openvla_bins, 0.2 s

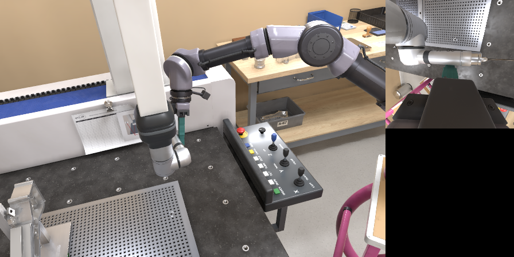R -37 43 969, -1 95 31, -21 -31 93, 0. Camera 1752, -9 -80 -59

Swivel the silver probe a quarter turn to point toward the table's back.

106 129 133 126 121 142 0
